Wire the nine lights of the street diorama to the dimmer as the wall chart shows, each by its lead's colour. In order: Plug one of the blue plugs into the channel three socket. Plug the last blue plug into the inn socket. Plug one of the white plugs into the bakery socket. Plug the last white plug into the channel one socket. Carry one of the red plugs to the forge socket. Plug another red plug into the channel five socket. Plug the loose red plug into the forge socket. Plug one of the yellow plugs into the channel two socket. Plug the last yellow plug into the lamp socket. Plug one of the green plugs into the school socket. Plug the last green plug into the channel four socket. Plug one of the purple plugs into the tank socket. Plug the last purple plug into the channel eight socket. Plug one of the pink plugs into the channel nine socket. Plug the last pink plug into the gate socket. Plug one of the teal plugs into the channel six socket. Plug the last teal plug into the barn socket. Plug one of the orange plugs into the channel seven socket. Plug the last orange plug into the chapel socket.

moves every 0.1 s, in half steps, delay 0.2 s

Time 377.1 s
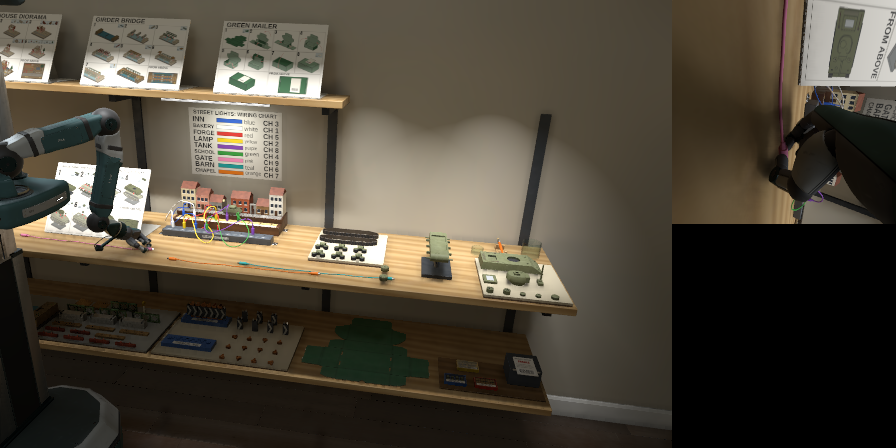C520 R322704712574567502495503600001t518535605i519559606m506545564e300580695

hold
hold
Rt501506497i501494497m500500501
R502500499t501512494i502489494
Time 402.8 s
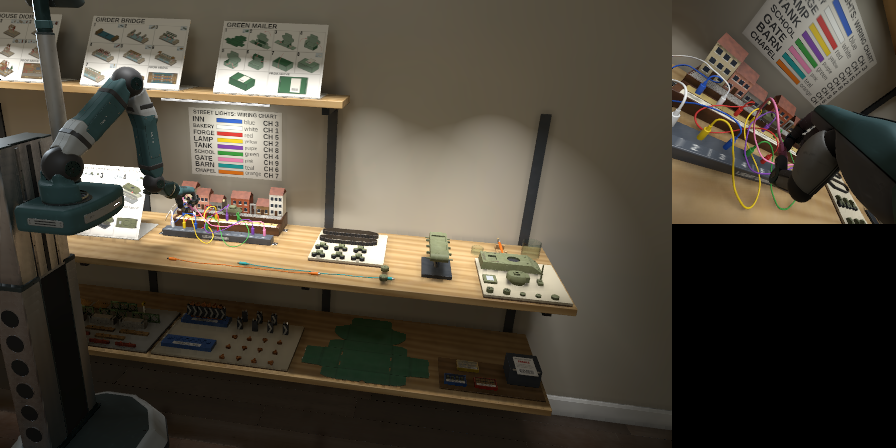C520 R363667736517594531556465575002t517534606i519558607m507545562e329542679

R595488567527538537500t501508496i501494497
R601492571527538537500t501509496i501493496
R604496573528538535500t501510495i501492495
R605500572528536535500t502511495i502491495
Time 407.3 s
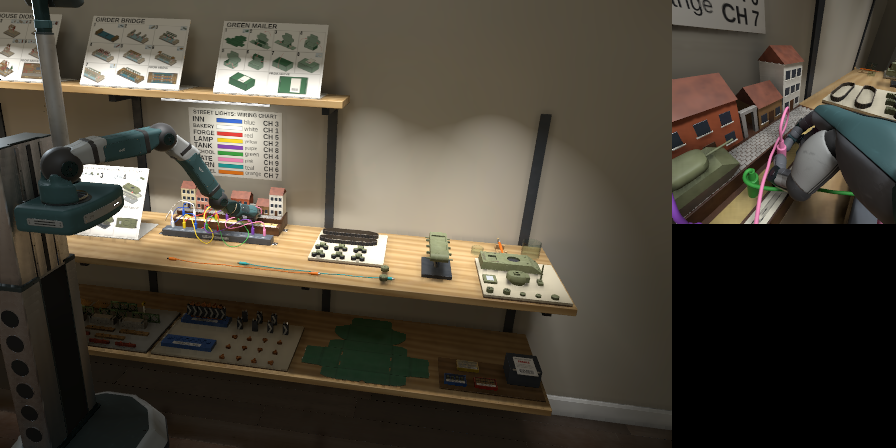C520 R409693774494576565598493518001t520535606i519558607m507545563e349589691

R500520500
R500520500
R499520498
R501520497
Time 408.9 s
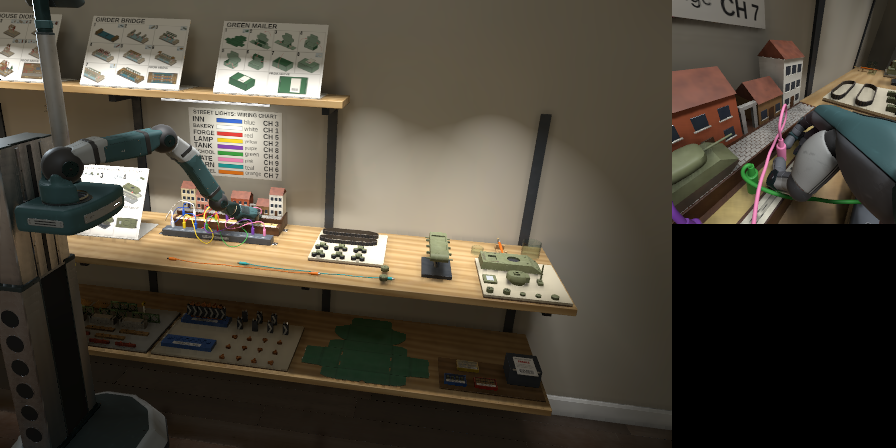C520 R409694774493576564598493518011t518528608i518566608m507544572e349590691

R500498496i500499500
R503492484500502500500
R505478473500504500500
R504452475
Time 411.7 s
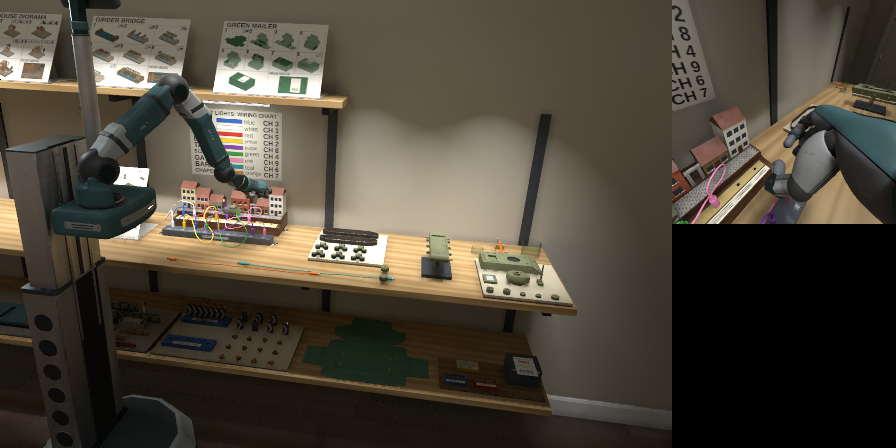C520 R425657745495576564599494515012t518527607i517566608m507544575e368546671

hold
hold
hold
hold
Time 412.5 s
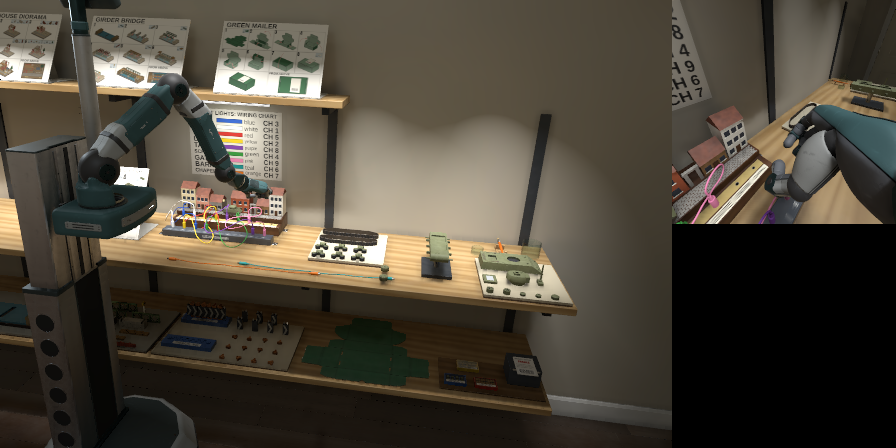C520 R424658743492576564599501510012t518527607i517566608m507544575e368545670

R502520461492530541500
R502524454490536547500
R500526453490540547500
R500524453487540545500
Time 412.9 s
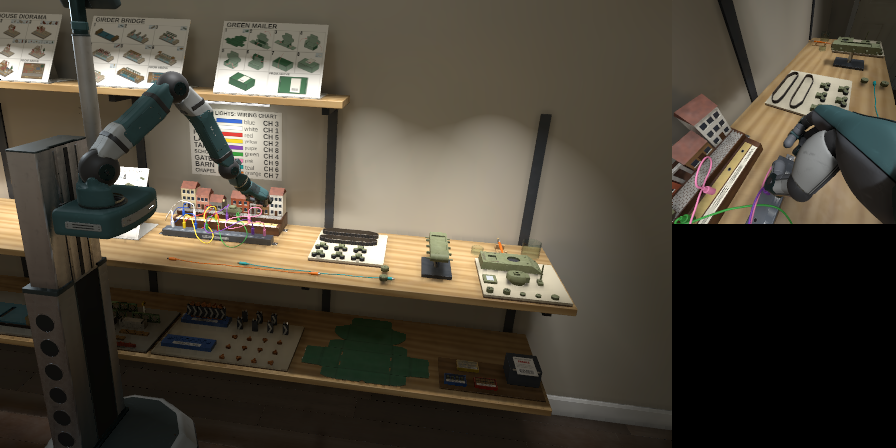C520 R424663735483576563594531488012t518527607i517566608m507544575e369544667

R500524453484542544500
R498526454484544542500
R496526455482544539500
R496524455480544537500
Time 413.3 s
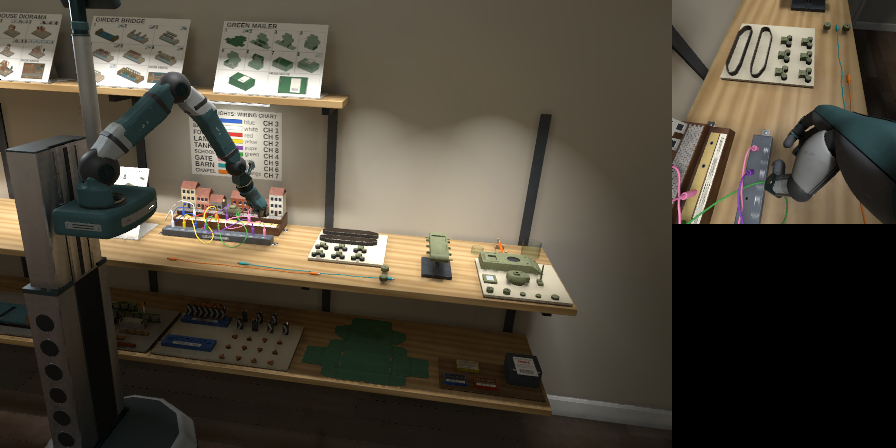C520 R423668726478575562571556457012t518527607i517566608m507544575e371544666

R496524455477546536500
R494526455477546534500
R491526459474546533500
R491526459471546530500
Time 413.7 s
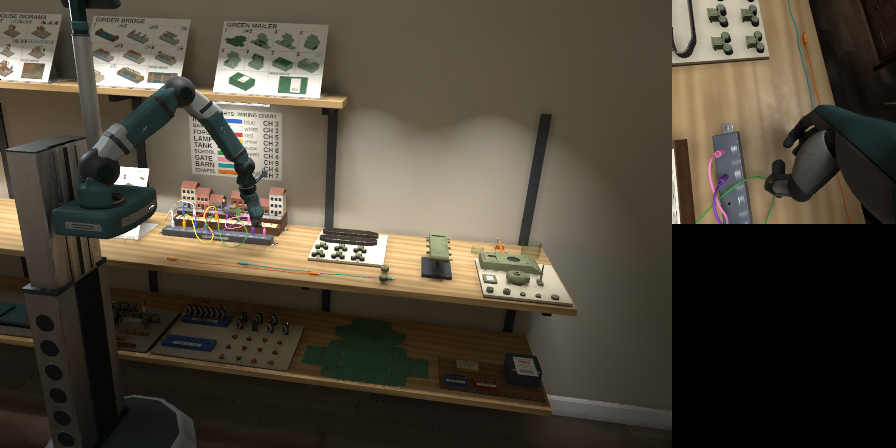C520 R421673716478579557535561429012t518527607i517566608m507544575e375548667

R490526461470546528500
R490526463467544527500
R489528464465544526500
R487530464462544523500
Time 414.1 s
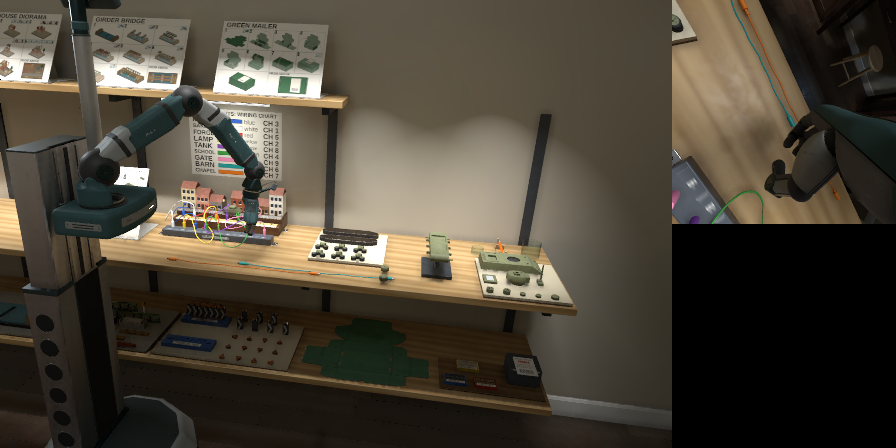C520 R419679707479586546495546412012t518527607i517566608m507544575e380557669

R487532464459542522500
R487534464458538520500
R489540470463532516500
R491546476468524512500
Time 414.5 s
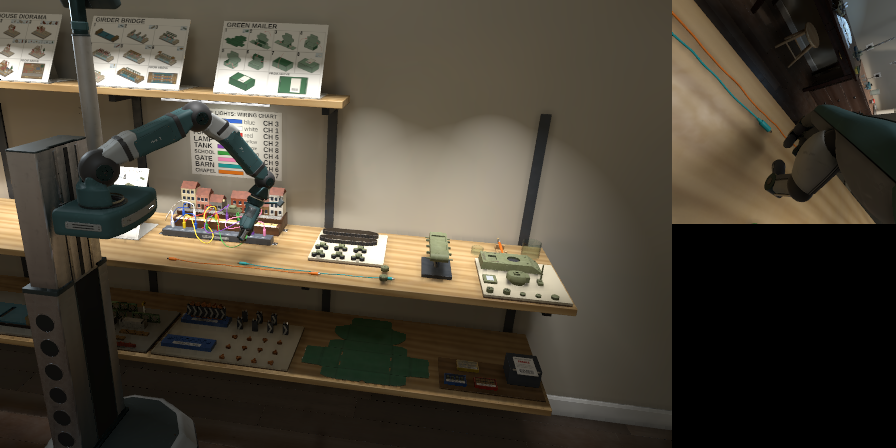C520 R417686698476593527461516409012t518527607i517566608m507544575e386570672

R493548488481514507500
R497544497
R497528499
hold
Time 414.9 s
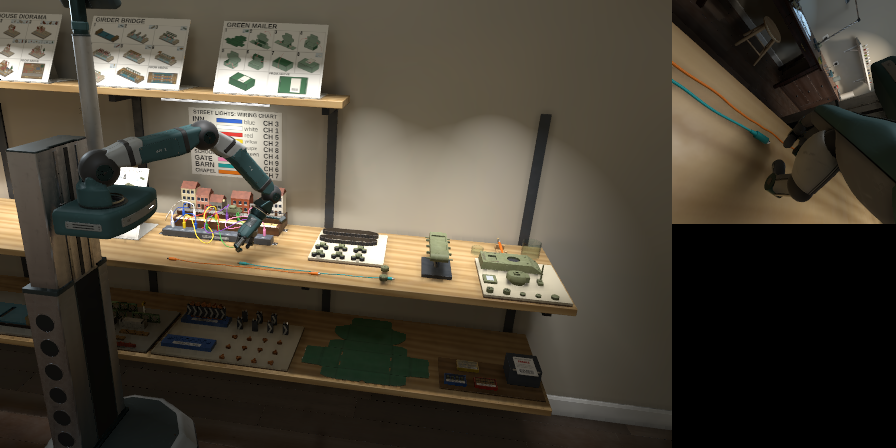C520 R415696695473595515450500413012t518527607i517566608m507544575e389584674

R500500500
hold
R502500499
R502502493503496507500
R503506484506490515500
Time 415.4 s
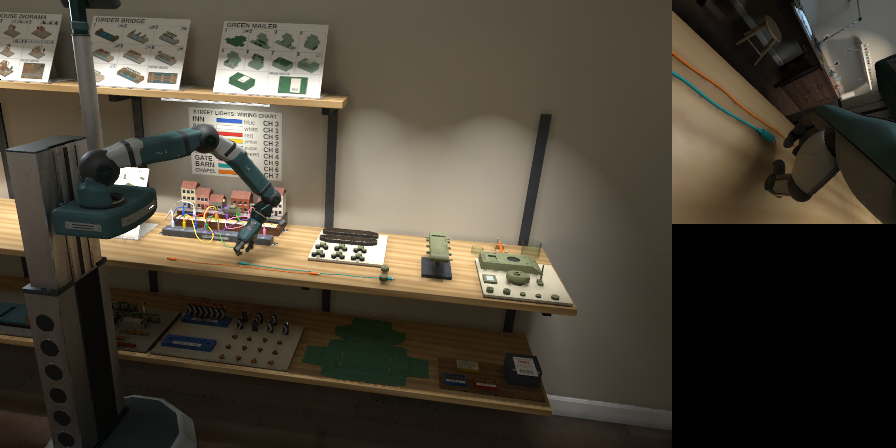C520 R415697695473595516450500413012t518527607i517566608m507544575e390585674

R505510474510484522500
R506514470512482527500
R505522473512484526500
R502532478510488522500t500504500i501496500
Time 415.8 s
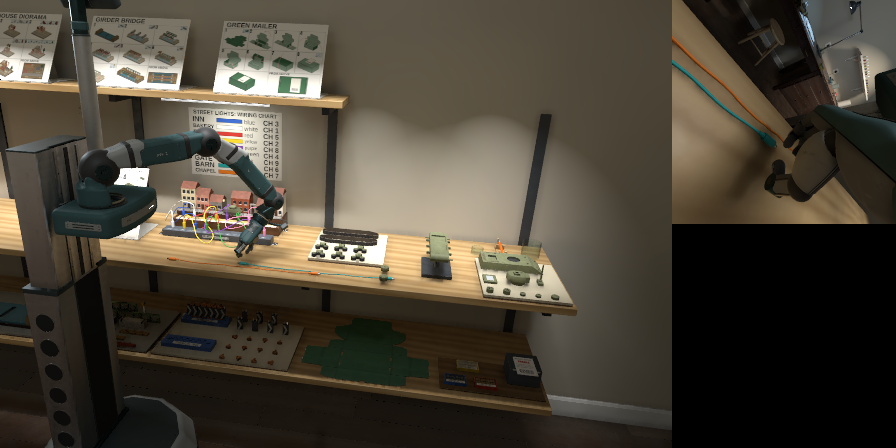C520 R416699691460590518458499409012t518527607i517566608m507544575e393591671

R500532487507492512500t499502499i500498499m500500499
R500528496504496505500t500504500i501496500
R500516500505496507500i500499500
R500504500507492512500t500500499i500498500
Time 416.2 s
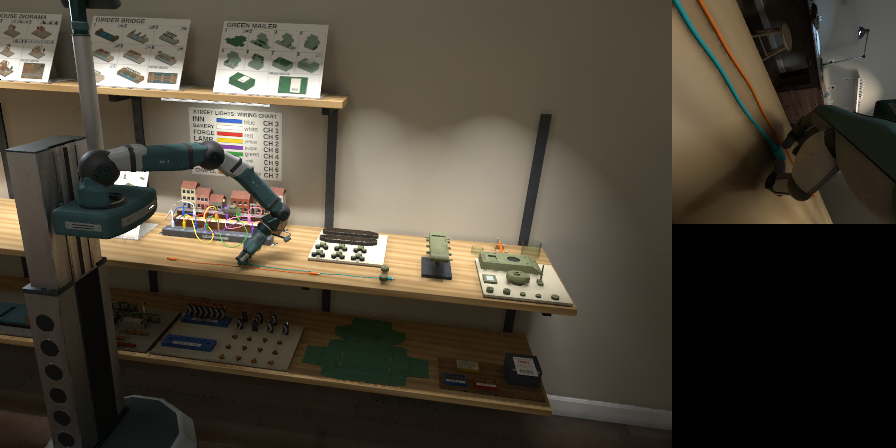C520 R416704687447583519466500406009t517530606i518564607m507544574e395600669

R502504499509488518500t501502499i501496499m500500497
R502504499510486522500t501503498i501494498
R502504499510486520500m500500497
R500504500508490516500t500503499i501495499m500500497
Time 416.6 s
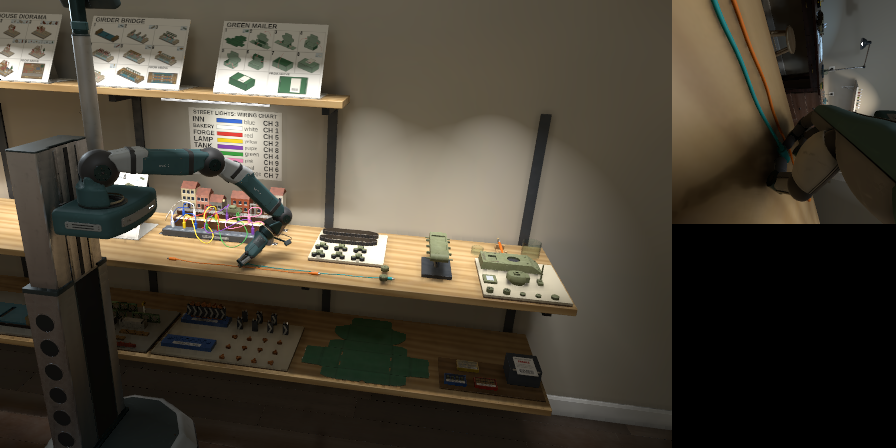C520 R415705687438576519472501404006t518532605i518562607m507544572e395607668

R500502500506494511500t500503499m500500497
Rt500503500m500500497
Rt500502500i500496500m500500497
R500500500500500500500t500502500m500500497
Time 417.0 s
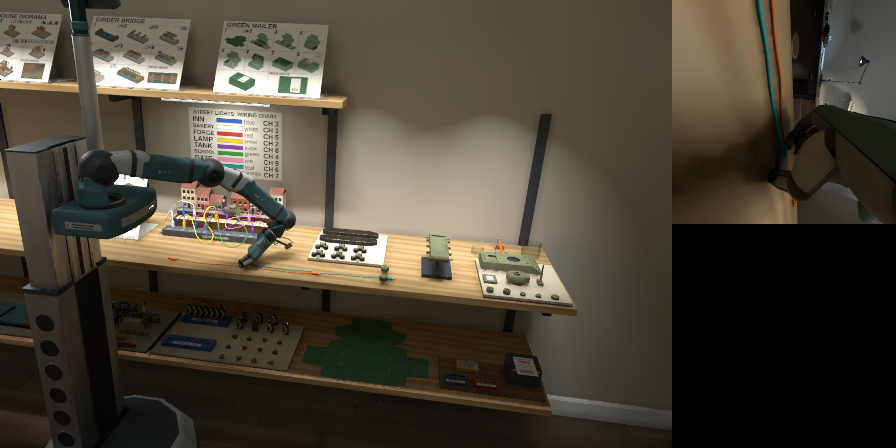C520 R415705687429568518478503402001t518535604i519559606m507544568e395613668

Rm500500497
Rt500503499i501495498m500500497
Ri501495498m500501498
Rt500504499m500501498
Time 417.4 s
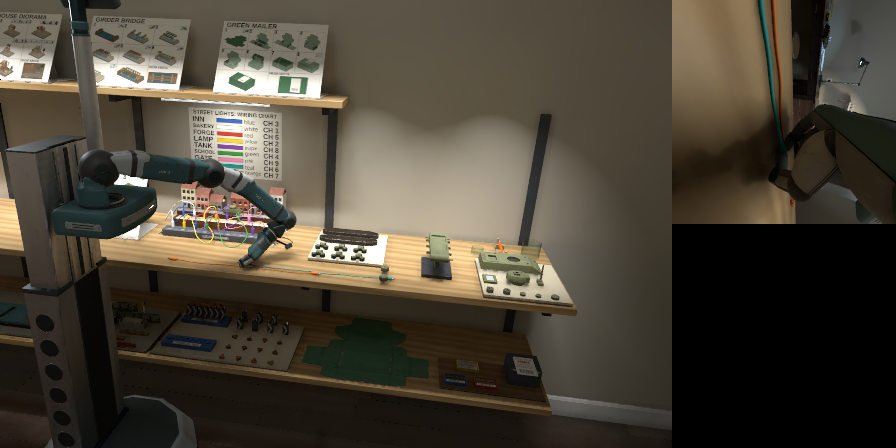C520 R415704687429568518478503402001t518535605i518559607m507544565e395613668

Rt500502500i501496499
R500502500i500497499m500500501
R503504501m500500502
Rt500504498i501494498
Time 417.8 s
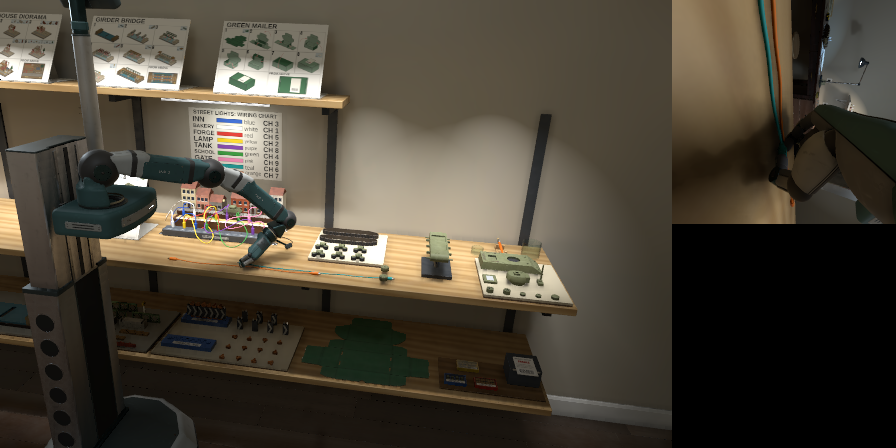C520 R415704687429568518478503402001t518535606i519558608m507545563e395613668

Rt500505498m499500500
R502506499503496509500i501494497m500500499
R502506499505492519500
R500504500504494516500i501494497m500500499
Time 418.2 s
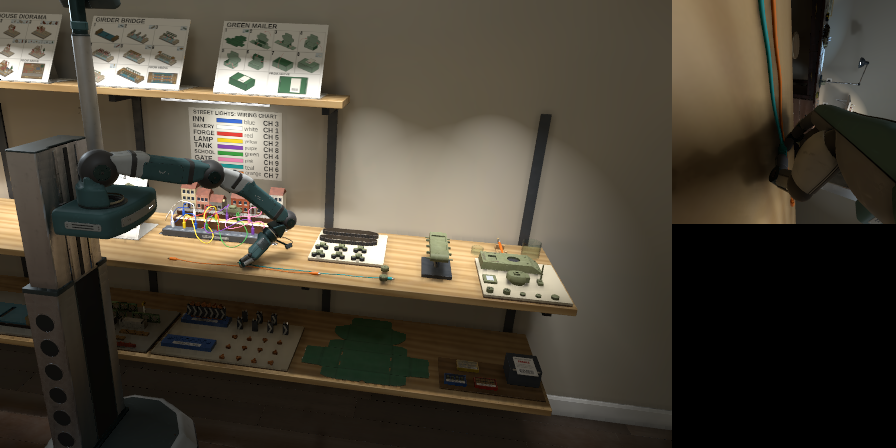C520 R415704687427566518479503402001t517535606i518558608m506545564e394616667

hold
R499504498
R499504498501500502500
hold
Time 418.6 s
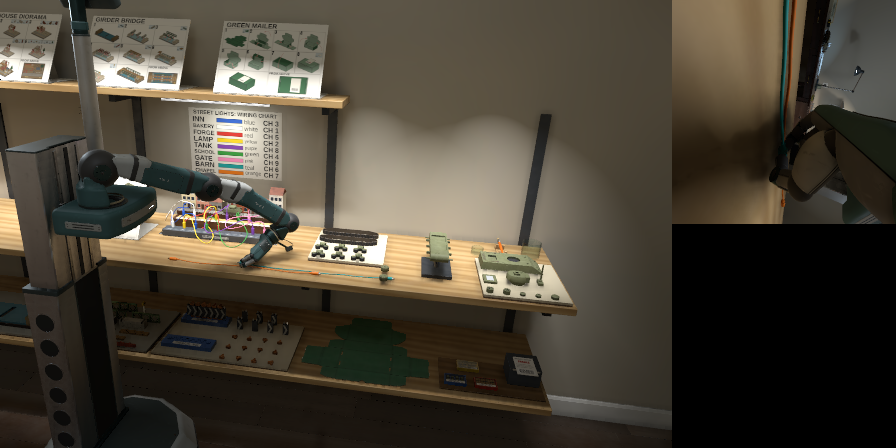C520 R415704687422561517482503402001t517535606i518558608m506545563e393624666

hold
hold
R500502500t501508496i502491496
R500490500t501509496i502490495
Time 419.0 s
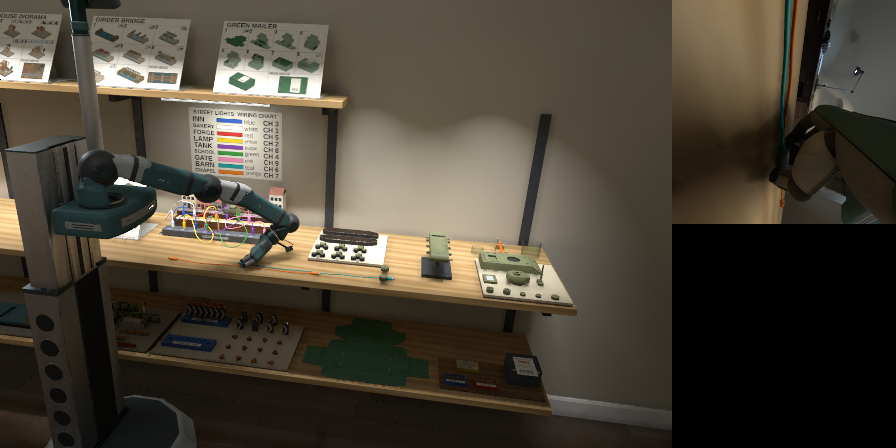C520 R415704687422560517482503402001t517535606i518558608m506545563e392626666

R501474497502500499500
R501454497507498495500t501508496i501491495
R501442497515496490500t501507497i501492496
R500444496528492479500t501508496
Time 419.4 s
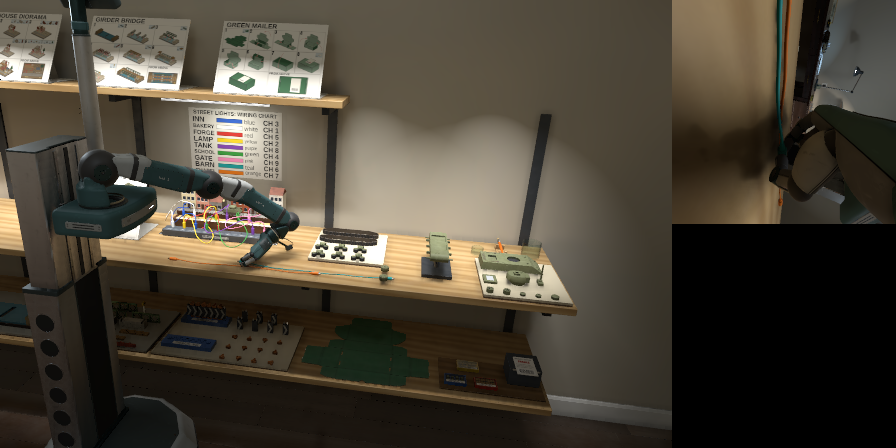C520 R415701687422561517482504402001t517535606i519558608m506545563e395614667

R501452491538490469500t501509496i502490495
R498458490542486465500t501510495
R498464490543482461500
R499468492542480459500i502490494
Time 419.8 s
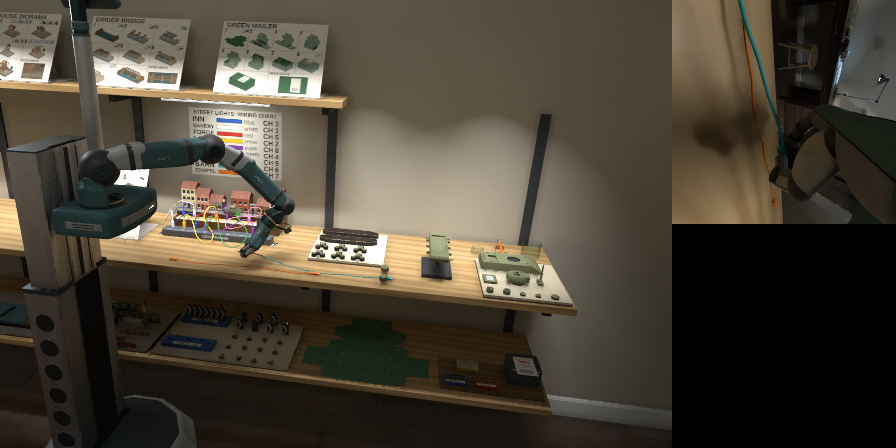C520 R416689685434569529493533406001t518535606i518558608m506545563e395579664

R499468492540478457500
R497470493536478454500
R497472493536478453500
R499474492533476451500
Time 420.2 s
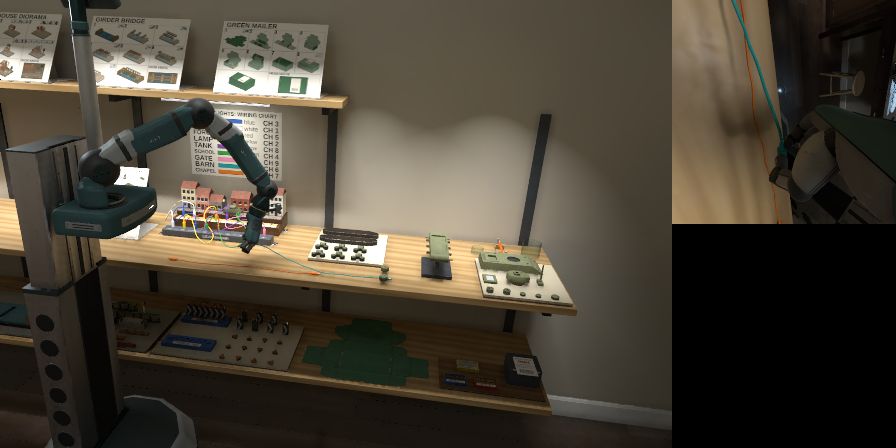C520 R417684684449576540518555419001t518535606i518558608m506545563e386554657

R501476491529474451500
R501476491526474450500
R500474494523476447500
R499474498520476445500
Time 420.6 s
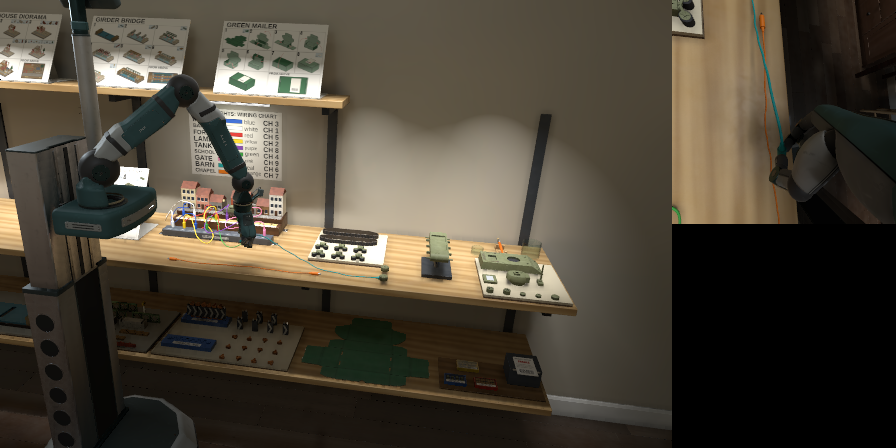C520 R418678682471581552557558441001t518535606i518558608m506545563e378541651

R500476504518474446500
R499478513516474445500
R498478524514472446500
R496478542514470446500
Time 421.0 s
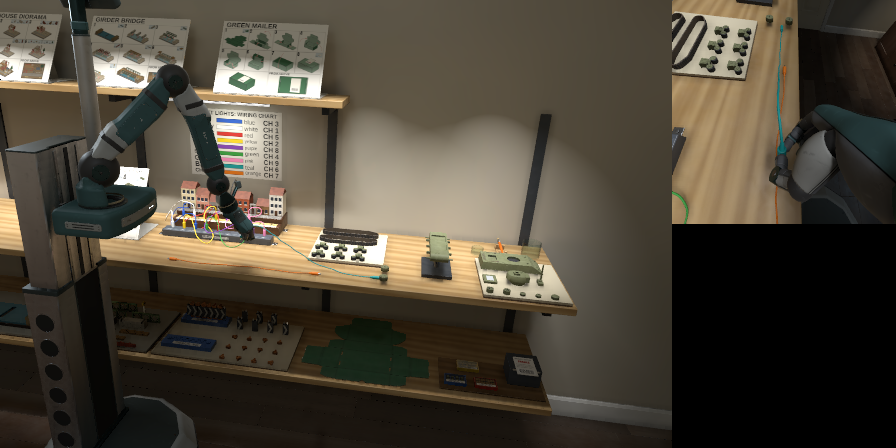C520 R418673683490581558582540459001t518535606i518558608m506545563e374537649

R491480561513470448500
R482484590512468457500
R476486613510466469500
R467492623506468483500
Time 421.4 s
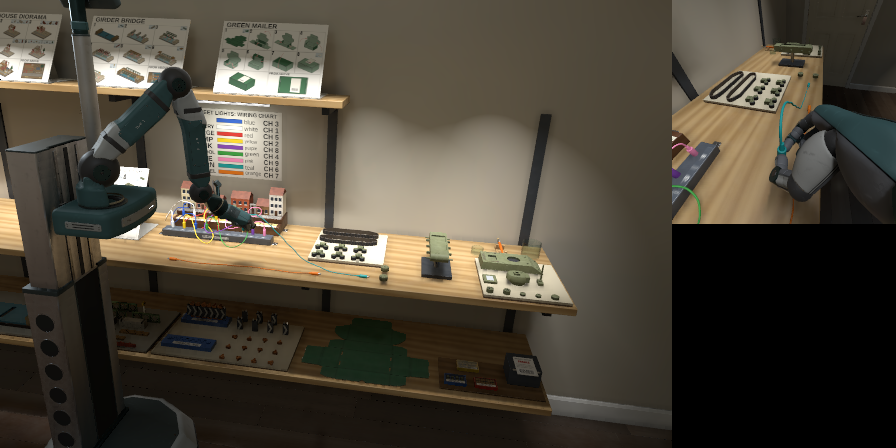C520 R417668693506576565598507482001t518535606i518557608m506545563e375542657

R458496627504470494500
R450500623502472499500
R443502622501472502500
R438510619501474502500
